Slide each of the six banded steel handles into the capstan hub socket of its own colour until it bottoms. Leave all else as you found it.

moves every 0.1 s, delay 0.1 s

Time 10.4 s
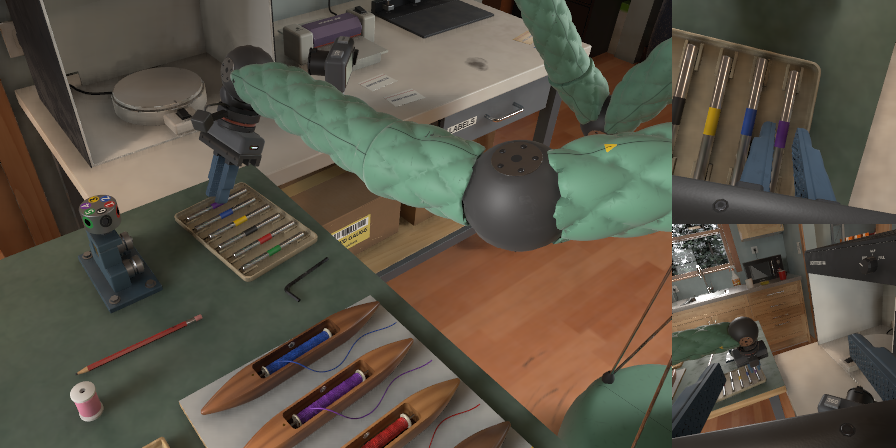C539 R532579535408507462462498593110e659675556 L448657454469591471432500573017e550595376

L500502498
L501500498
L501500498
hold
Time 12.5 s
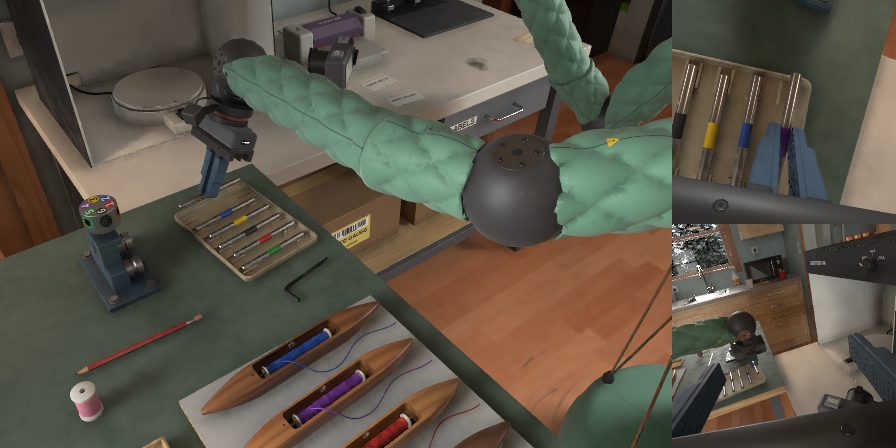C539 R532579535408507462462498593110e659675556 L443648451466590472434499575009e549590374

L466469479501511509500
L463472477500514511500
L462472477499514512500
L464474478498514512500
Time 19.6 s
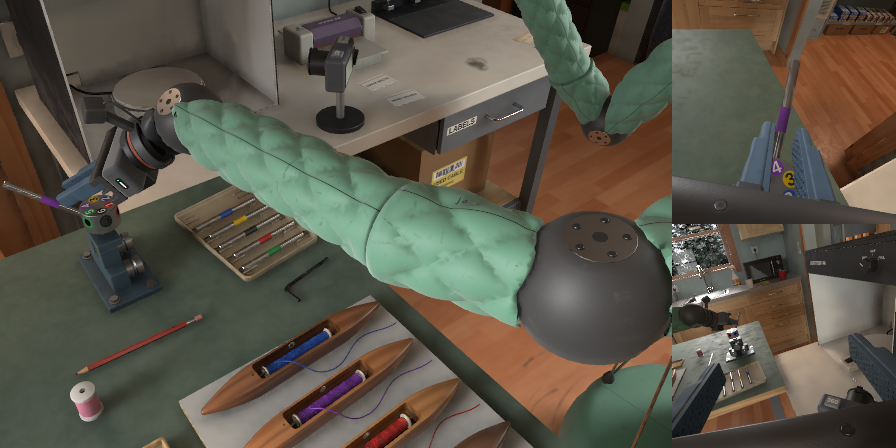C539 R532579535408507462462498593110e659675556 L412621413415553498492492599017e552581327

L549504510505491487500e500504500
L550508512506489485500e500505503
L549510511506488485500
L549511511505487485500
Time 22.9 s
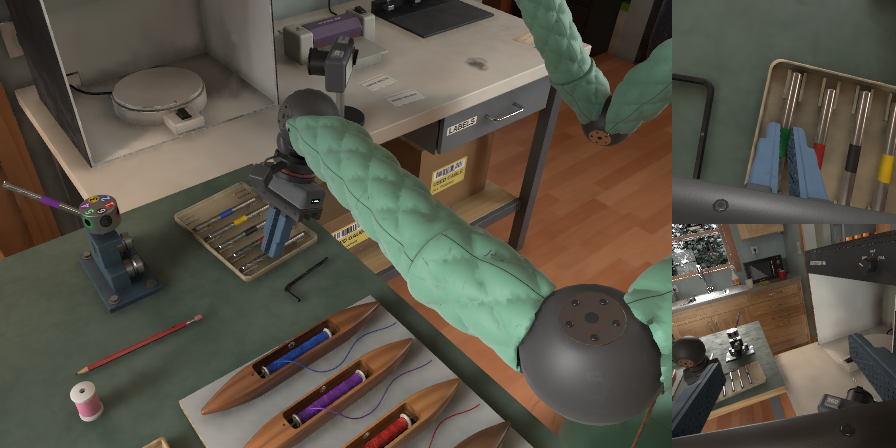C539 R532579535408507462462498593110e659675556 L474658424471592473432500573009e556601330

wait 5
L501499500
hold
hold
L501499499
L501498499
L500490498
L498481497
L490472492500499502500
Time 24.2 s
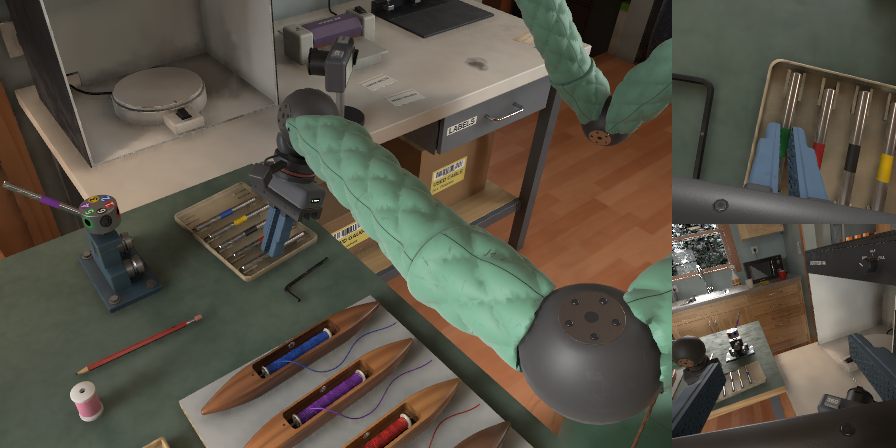C539 R532580535408507462462498593110e659675556 L473656423471592473432500573009e555600330

L480469486498498503500
L470467479496496506500
L465470476494495509500
L463473474493494511500
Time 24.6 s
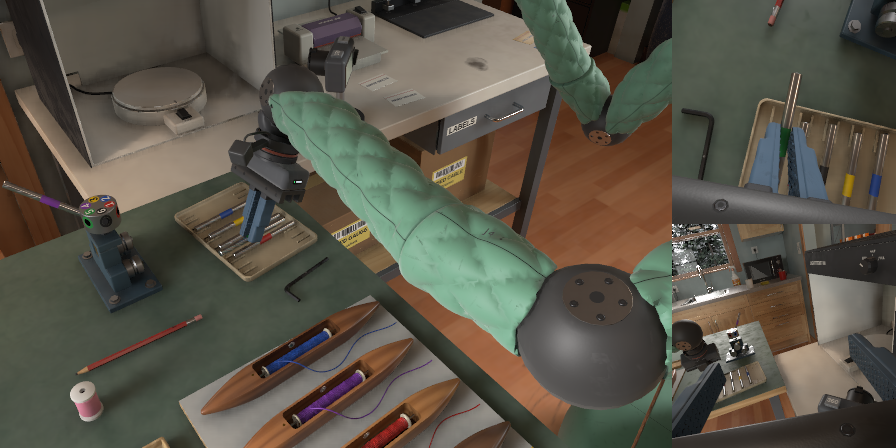C539 R532579535408507462462498593110e659675556 L463644417467589468429499570009e553591330

L463474474493493511500
L462474473493493510500
L462474473492493510500
L463474473493494511500
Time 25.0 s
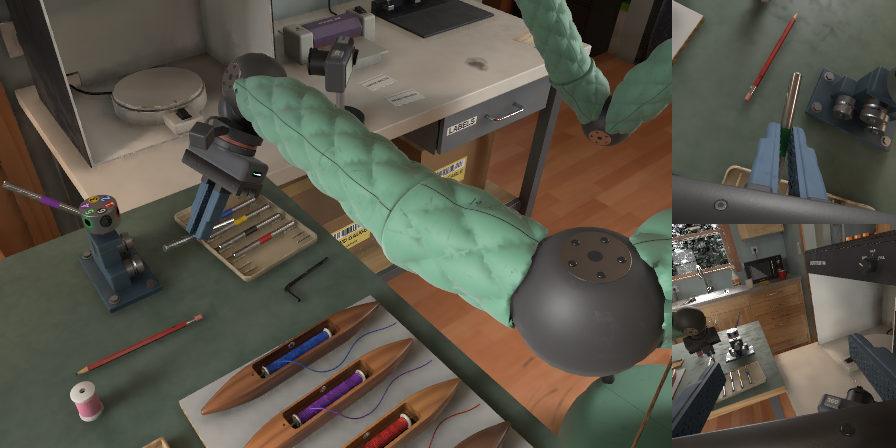C539 R532579535408507462462498593110e659675556 L447634406459579455423495563009e551584334

L463474472493494512500
L462473473493495513500
L462475476493495513500e492477526
L459476477494495513500e493477530
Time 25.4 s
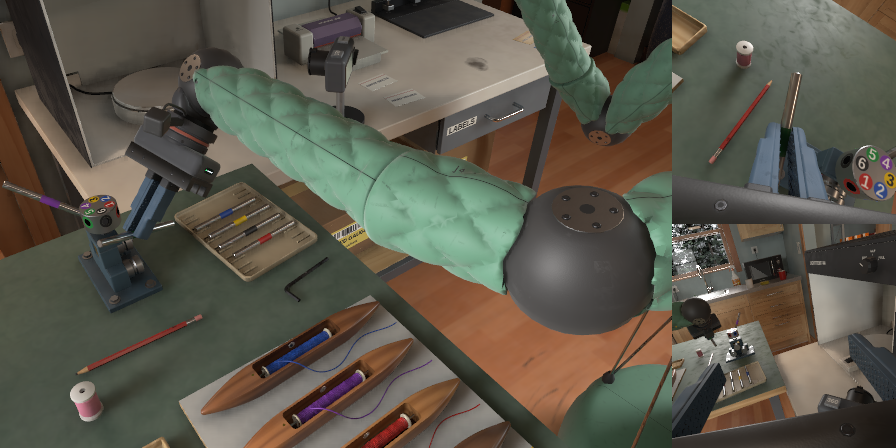C539 R532579535408507462462498593110e659675556 L430624395451566444419488557009e548575339

L460479482494496512500e492483540
L462487490495497509500e493489551
L465490499497498507500
L477499507499499505500
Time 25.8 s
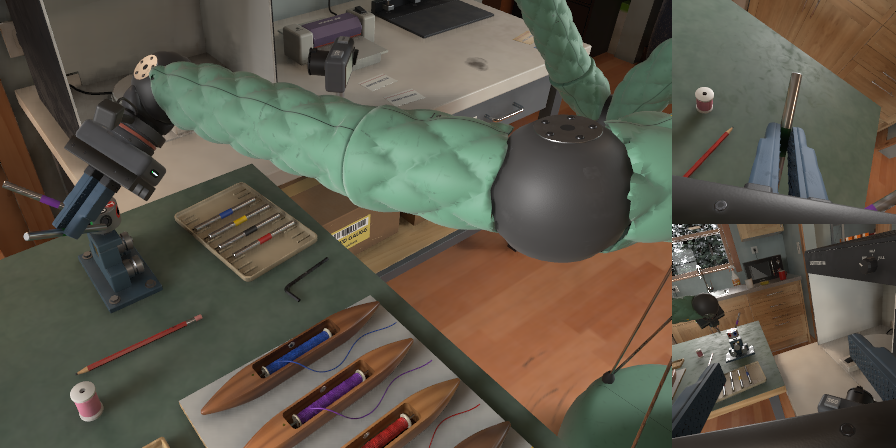C539 R532579535408507462462498593110e659675556 L413617389446554436418481553009e546569354

L489505511499500503500
L498506511e501506534
L503505508e499502528
L504501504
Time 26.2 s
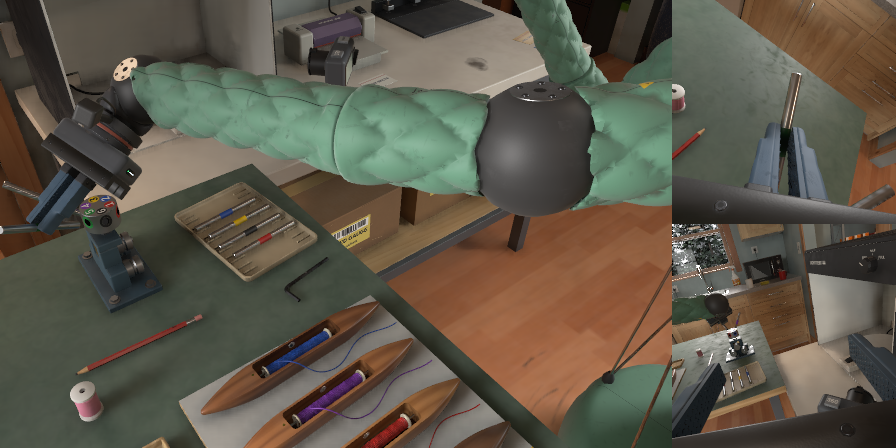C539 R532580535408507462462498593110e659675556 L408619393444551435418478553009e546569363

R501498498
hold
hold
hold
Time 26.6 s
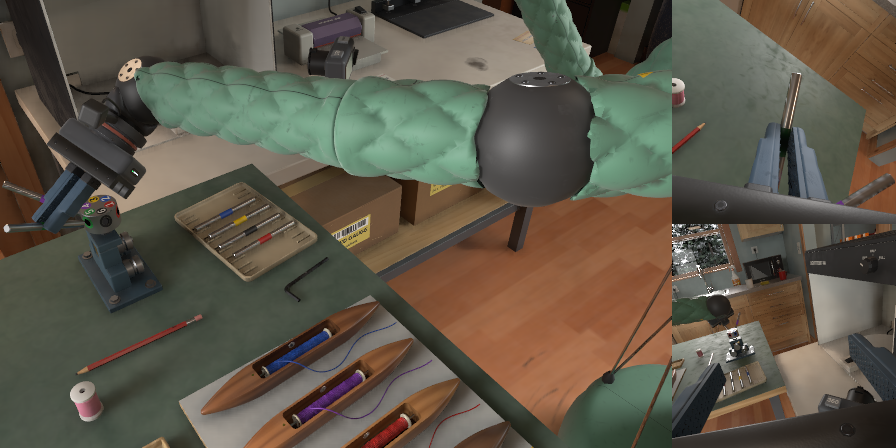C539 R532580535408507462462498593110e659675556 L408620394444551435418478553009e546569363

R502498500 L502498499
L502498500
L503499501
L504500502
L503500501
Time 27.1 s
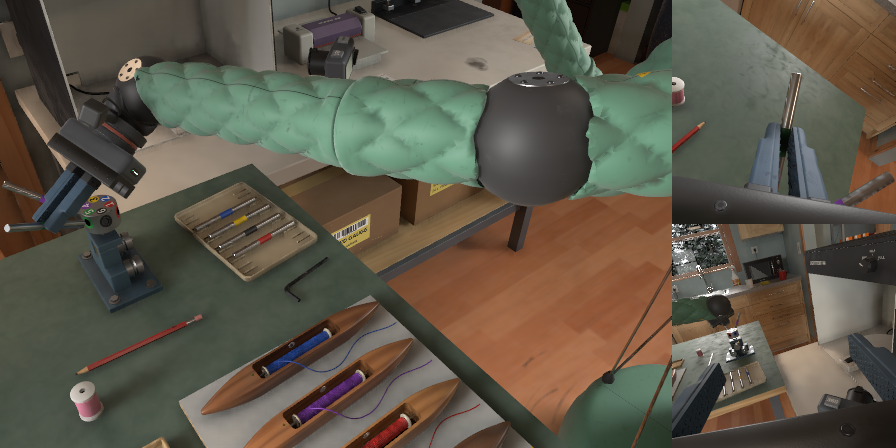C539 R532579535408507462462498593110e659675556 L408620394444551435418478553009e546569364

L503499501
L503499502
L503498502
R501498499 L503498502
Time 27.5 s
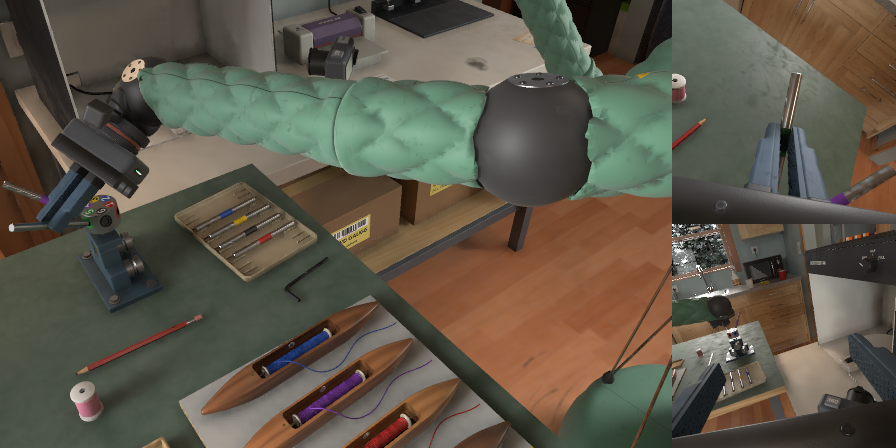C539 R532579535408507462462498593110e659675556 L409621395444551435418478553009e546569364

L503498501
L503499502
L503499502
L503499502
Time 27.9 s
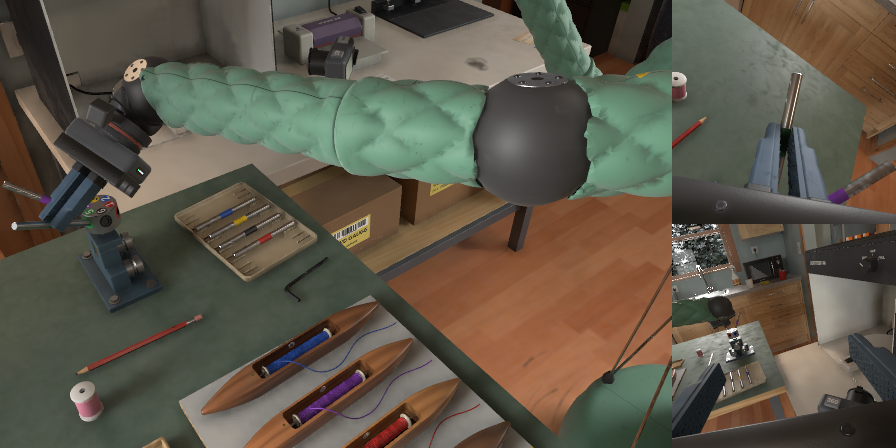C539 R532579535408507462462498593110e659675556 L409621396444551435418479553009e546569364

L503499501
hold
hold
hold
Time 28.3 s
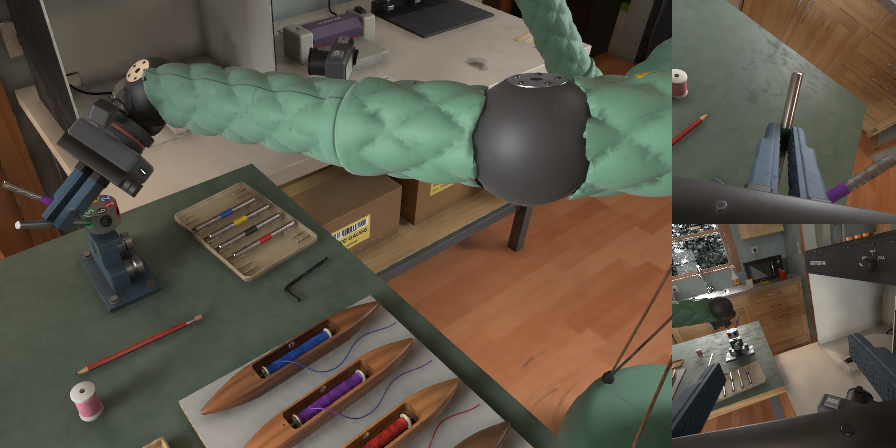C539 R532579535408507462462498593110e659675556 L409621397444551435418478553009e546569365

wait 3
L503497499
hold
hold
L503499501
L504501503
L504502504
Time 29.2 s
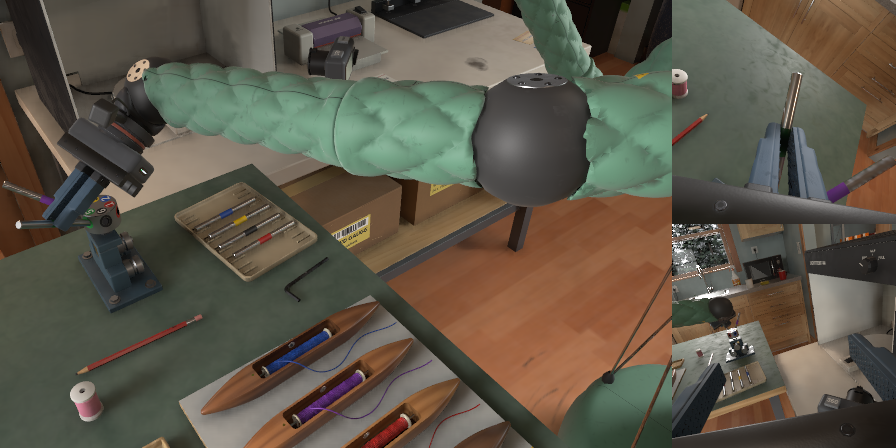C539 R532579535408507462462498593110e659675556 L410622397444551435418478553009e546569365

L504502503
L504501503
L503501502
hold
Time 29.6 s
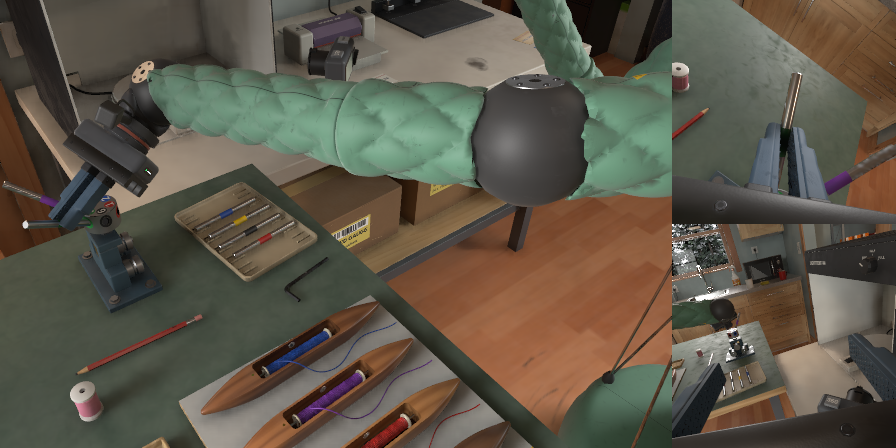C539 R532579535408507462462498593110e659675556 L411623399444551435418478553009e546570365

hold
hold
R501498499 L503500500500500500510
L503500500500500500508
hold
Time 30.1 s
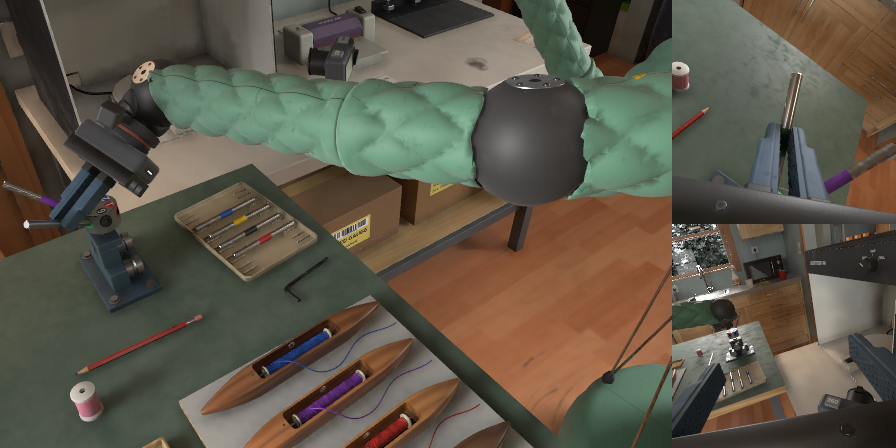C539 R532579535408507462462498593110e659675556 L411623399444551434418478553010e546570366

hold
hold
hold
L502498498
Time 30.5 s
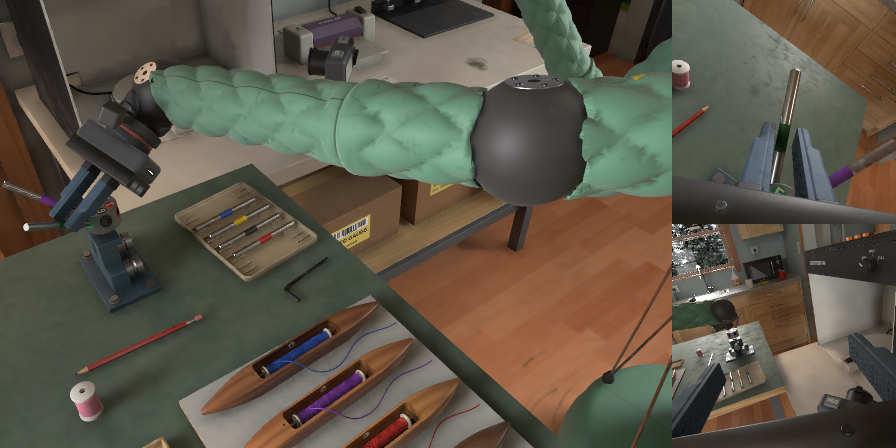C539 R532579535408507462462498593110e659675556 L411623400444551435418478553017e546570366

hold
hold
hold
L507494505
L514490513501500500500
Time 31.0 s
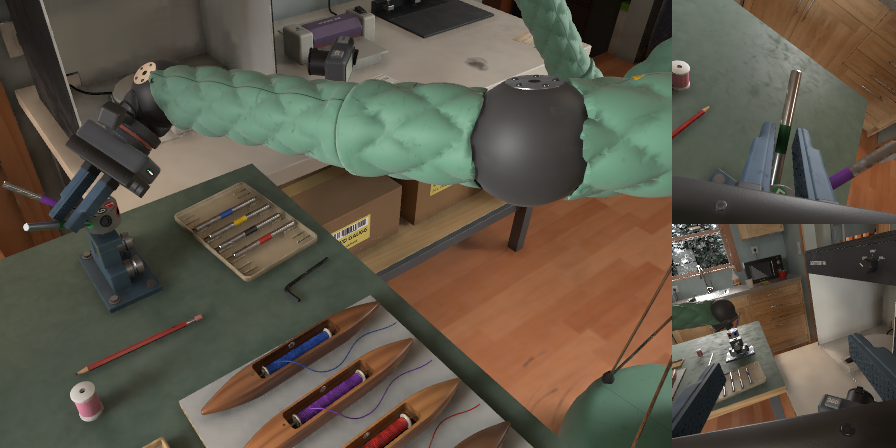C539 R532579535408507462462498593110e659675556 L412623400444551435418478553017e546570365

L525491522502501497500
L534496529503502494500
L538502532505504491500
L540507534507506488500
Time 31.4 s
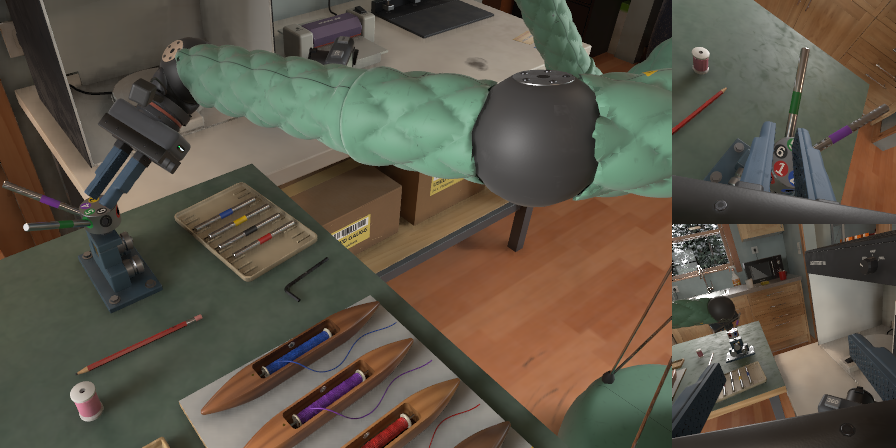C539 R532579535408507462462498593110e659675556 L424621412446558439418482555017e546567360

L541511535508507487500
L541512534508507488500
L541514534509508488500
L540515534509508488500
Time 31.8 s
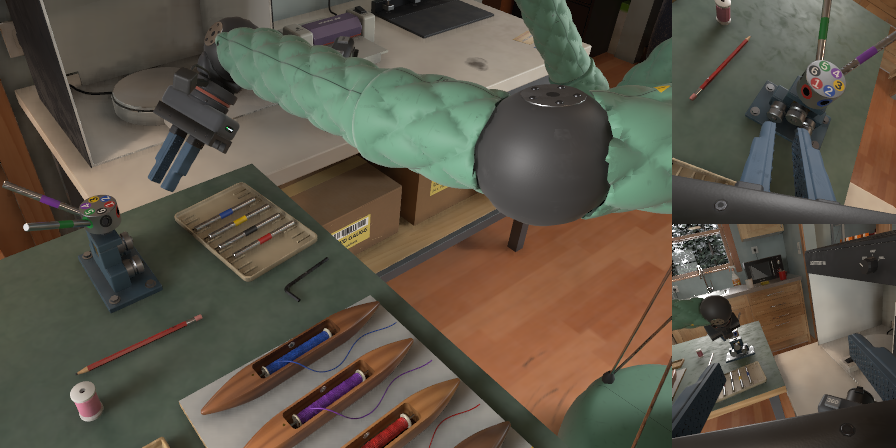C539 R532579535408507462462498593110e659675556 L441627427452573452423489562017e546569354

L538517532508508487500
L538520531508508486500
L535522529508507486500
L529523524507506487500
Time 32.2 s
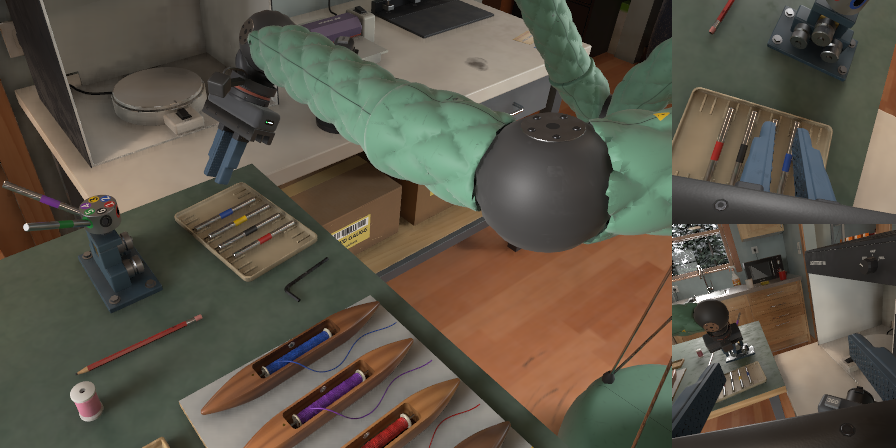C539 R532579535408507462462498593110e659675556 L456635441462586466429496570017e547575353

L522525518505504490500
L513523510502502495500
L506518503501501498500
L501510498
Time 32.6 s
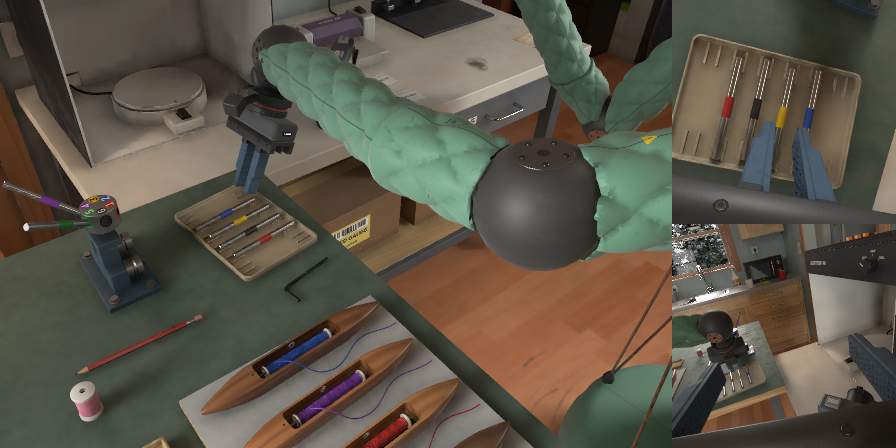C539 R532579535408507462462498593110e659675556 L462645446469591471431500573017e547581355

L500504497
hold
hold
L499503497
L497509495
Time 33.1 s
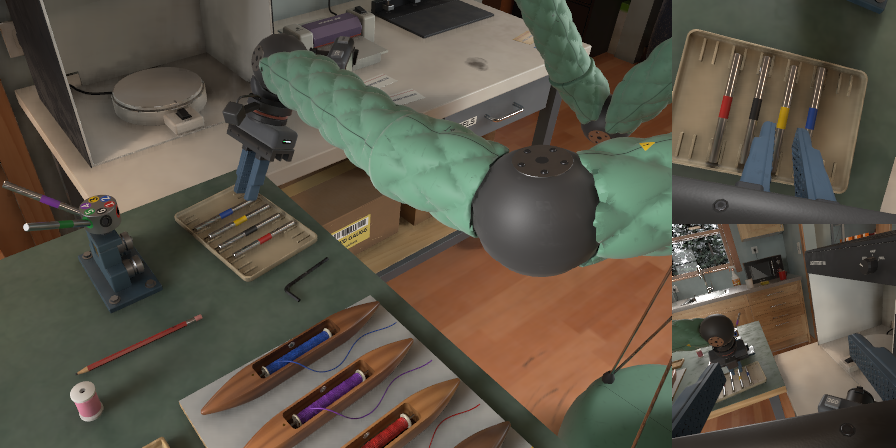C539 R532579535408507462462498593110e659675556 L462647446469591472431500573017e547582355

L496515494500501500500
L495517493
L495516493
L496512495
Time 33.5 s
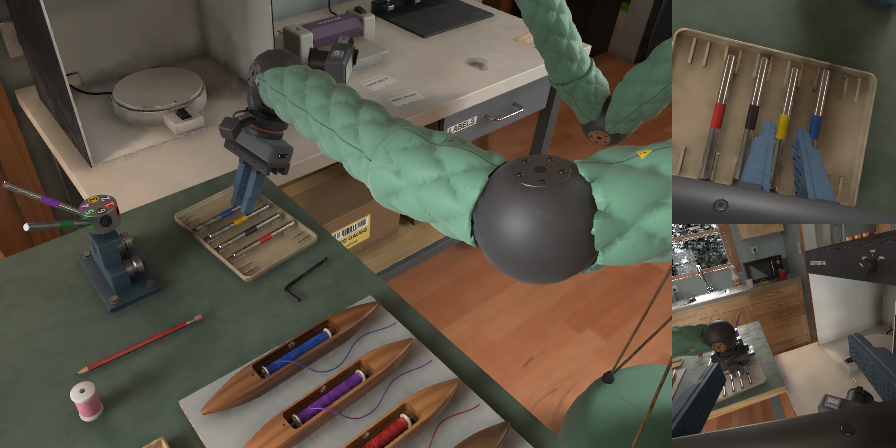C539 R532579535408507462462498593110e659675556 L460654443469591472432500573017e548586355

L498508497
L499504497
L500501498
L501500499
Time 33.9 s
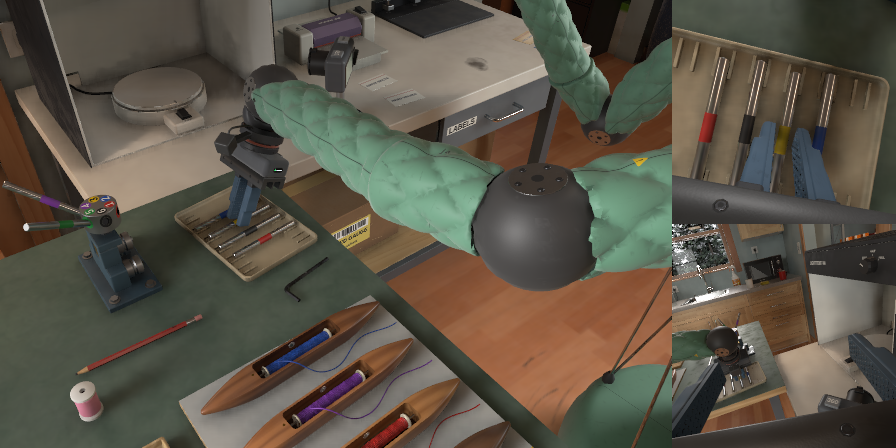C539 R532579535408507462462498593110e659675556 L458658442469591472432500573017e548587355

L501499499500500500483
hold
hold
hold
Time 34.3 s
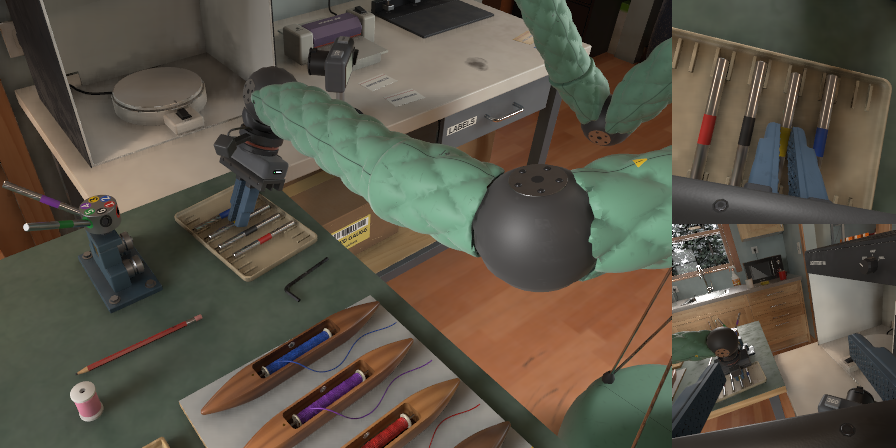C539 R532579535408507462462498593110e659675556 L458658442469591472432500573009e548587355

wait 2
L500489499
L498479499501501500500
L489470499502506500500
L480468499503512500500
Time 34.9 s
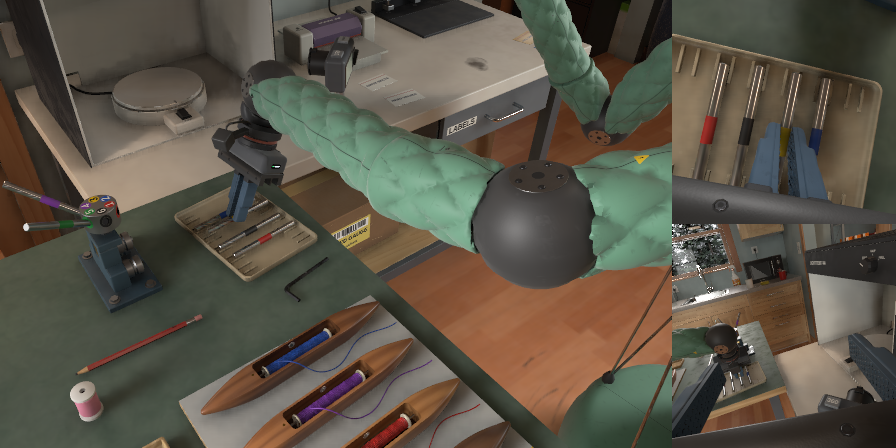C539 R532579535408507462462498593110e659675556 L457653442469591473433499575009e548584354

L474469499504519501500
L473475499505525503500
L473479499506527504500
L473479499505528506500
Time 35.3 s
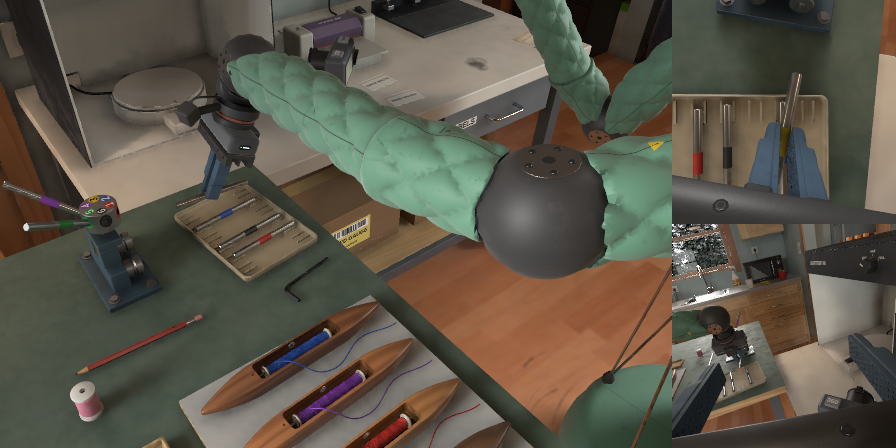C539 R532579535408507462462498593110e659675556 L446642442461592489459494591009e547579349

L472479500504528508500
L473480501504528509500
L473480500503527511500
L472479500503527513500
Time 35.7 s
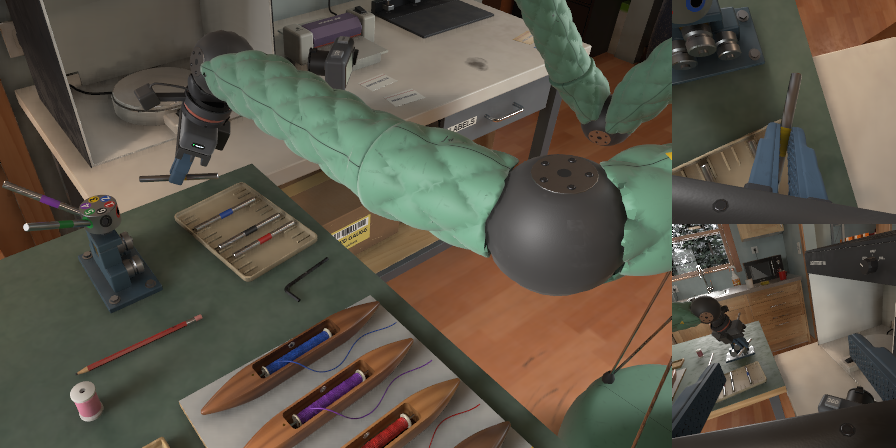C539 R532579535408507462462498593110e659675556 L433634442452587512499486599009e548578343

L472479501502526514500
L473480500501525515500
L473480499501524517500
L473481497500523518500
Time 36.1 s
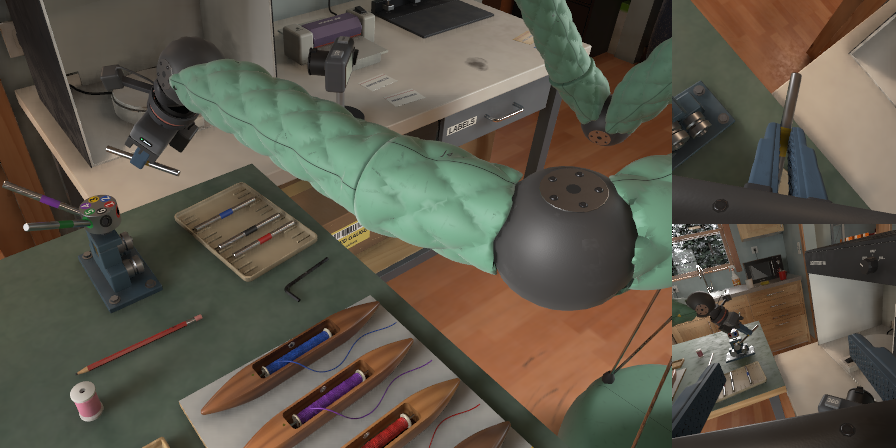C539 R532579535408507462462498593110e659675556 L421626443444576534539488591009e549580341

L473482494500521520500
L473483492500520521500
L475486487499517519500
L478489483499513516500
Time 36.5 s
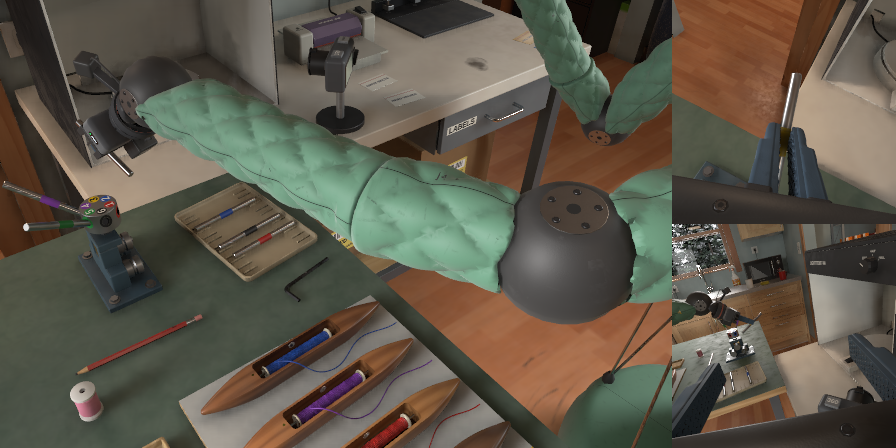C539 R532579535408507462462498593110e659675556 L409619441438559551566504575009e549584342

L486496480500509512500
L494501480500505507500
L501503484500502503500
L505503490
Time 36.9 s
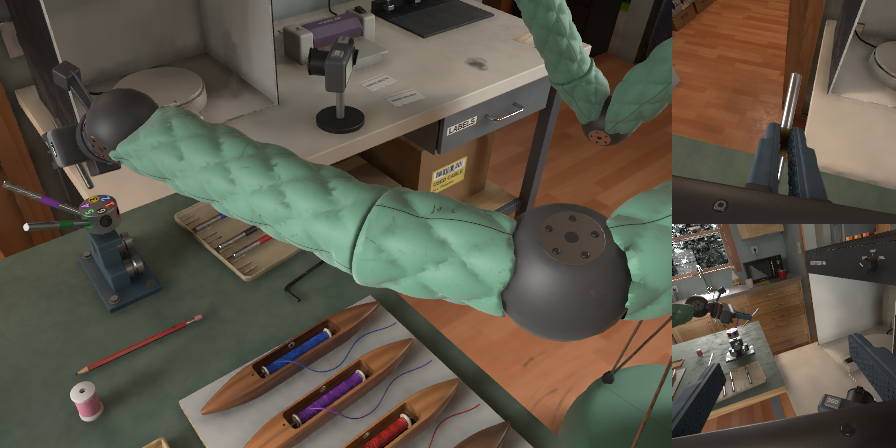C539 R532579535408507462462498593110e659675556 L403619433437551558573515567009e550589340

L505500495
hold
hold
L502498500
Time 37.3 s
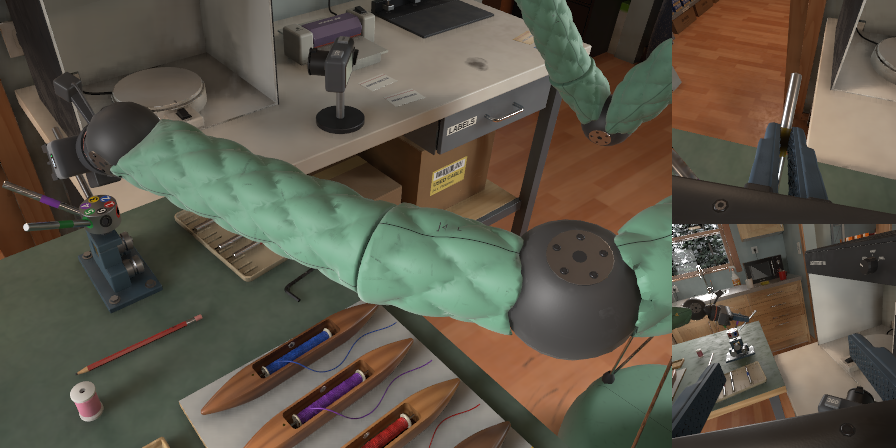C539 R532579535408507462462498593110e659675556 L404620431437551558573515567009e551590338

L502498499
L503499498
L504499496
L504499496
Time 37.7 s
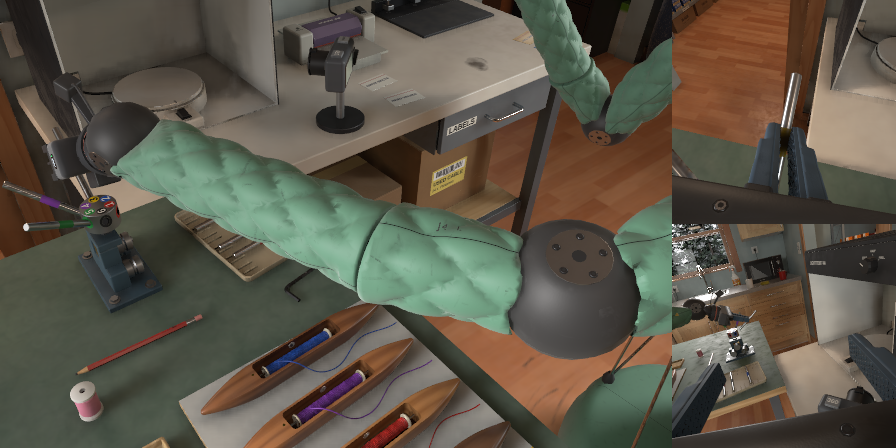C539 R532579535408507462462498593110e659675556 L404620431437551558573515567009e551590338

L504499496
L504499497
L504498497
L504498497
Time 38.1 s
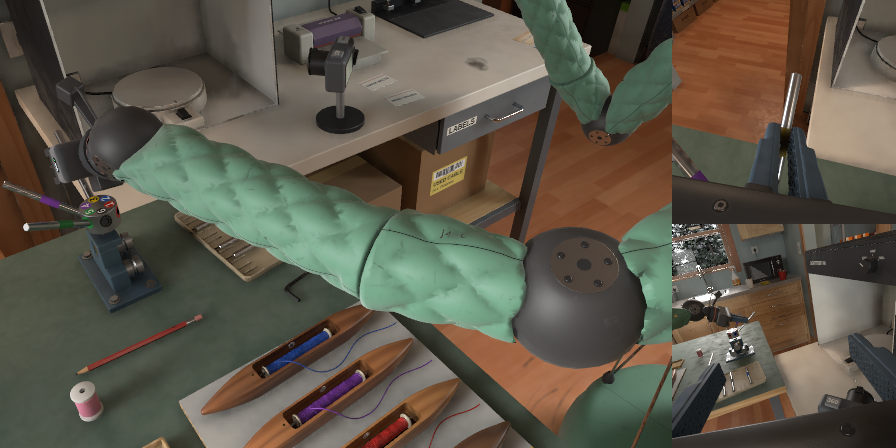C539 R532579535408507462462498593110e659675556 L405621430437551558573515567009e551590336

L503498497
L503498497
L504498497
L504499496
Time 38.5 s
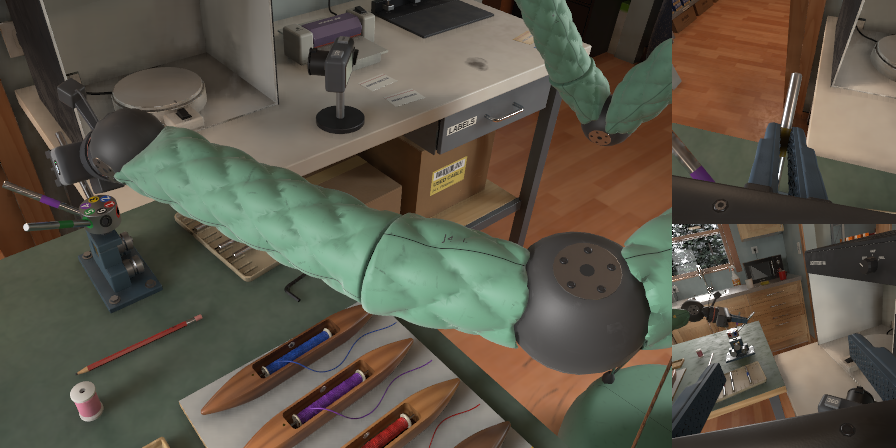C539 R532579535408507462462498593110e659675556 L406621429437551558573515567009e552591335

hold
L503499497
hold
L502498499
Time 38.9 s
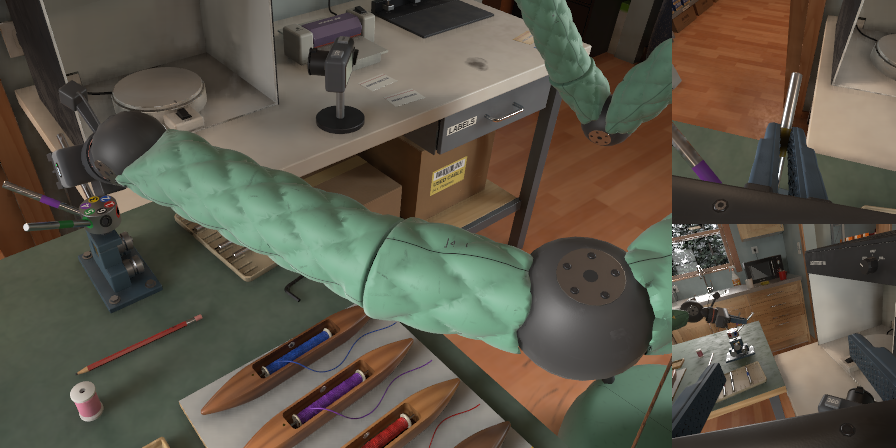C539 R532579535408507462462498593110e659675556 L406621428437551558573515567009e552591334

hold
L502498499500500501500
L503499497
L504501496
L504502495
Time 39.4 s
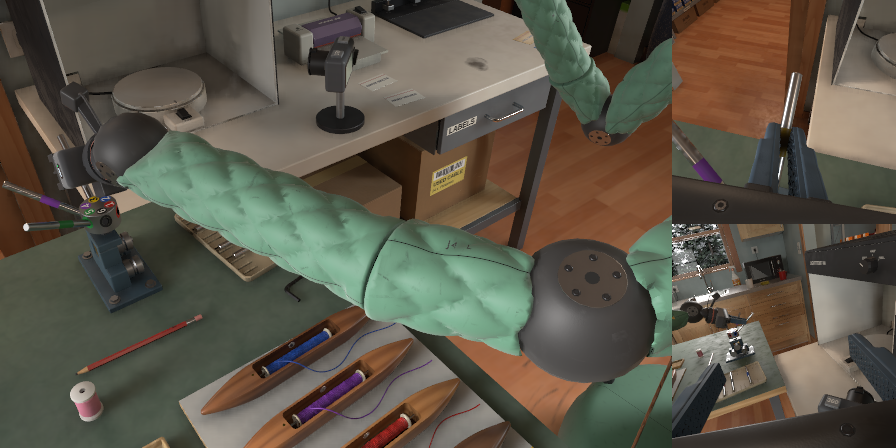C539 R532579535408507462462498593110e659675556 L406622428436550558573515567009e552591333

L504502495
L504501496
L503501497
L503499498
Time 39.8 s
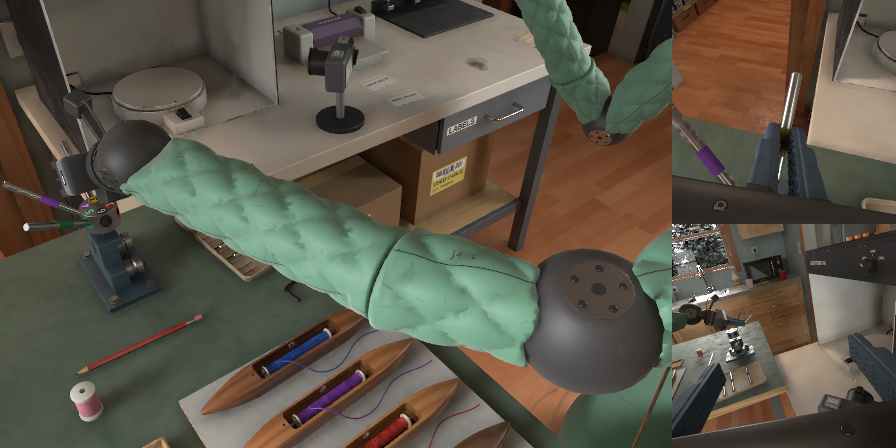C539 R532579535408507462462498593110e659675556 L408623427436550558573515567009e553592331

hold
L502499498
hold
L502499498500500500510
L502499498500500500508
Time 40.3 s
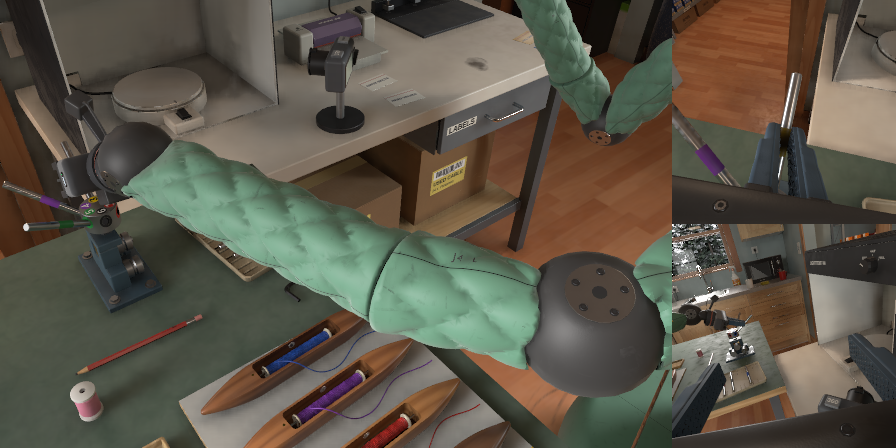C539 R532579535408507462462498593110e659675556 L408623427436550559573515567009e553593331

hold
hold
hold
L502497500
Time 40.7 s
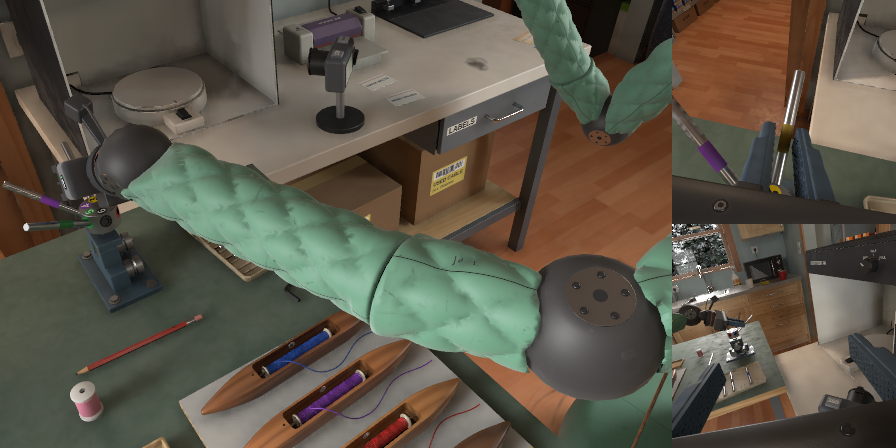C539 R532579534408507462462498593110e659675556 L408624426436550559573515567017e553593331

hold
hold
hold
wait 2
L508494495
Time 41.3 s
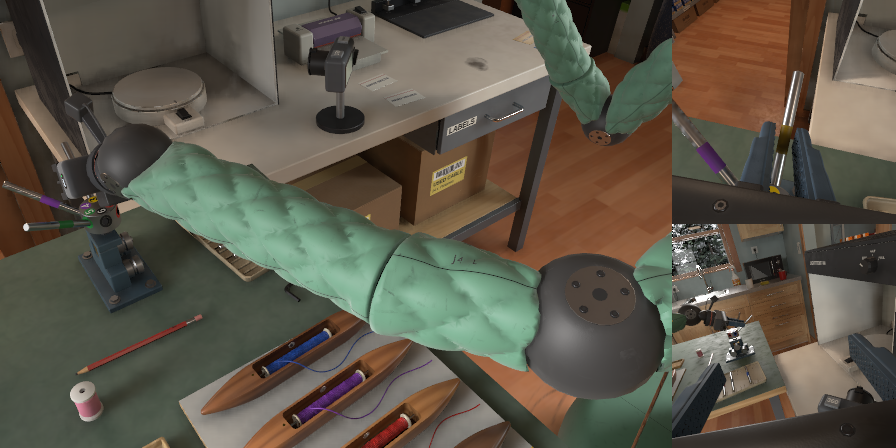C539 R532579535408507462462498593110e659675556 L408624426436550559573515567017e553593331

L516490491500499499500
L525491491500496495500
L532495497501493491500
L534501503501489486500
